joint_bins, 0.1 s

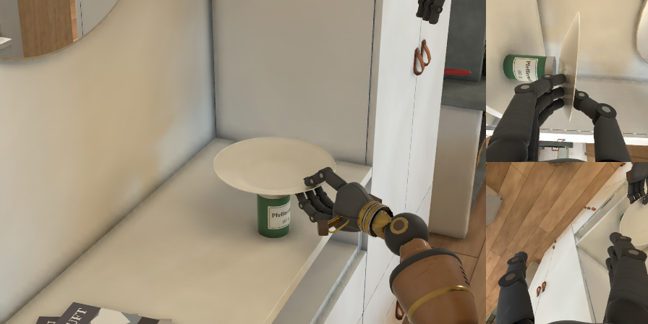R joints 110 -23 6 8 -115 -65, 666 33 1277, 0 0 -100, 0 100 0, 126, tips 0 -75 145, 23 74 147, 0 74 147, -23 74 147. L joints -8 13 117 -42 -32 -128, 606 369 985, 94 34 0, 1 0 100, 1, tips 0 8 143, 23 -10 145, 0 -10 145, -23 -10 145. Torso joints 741. Camera -624 941 1732, 84 -30 -46, -34 -94 -2

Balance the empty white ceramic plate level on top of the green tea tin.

128 128 128 128 128 128 255 128 128 128 128 128 128 128 128 128 128 128 128 128 128 125 125 130 131 0 128 128 128 128 128 128 128 128 128 128 128 128 128
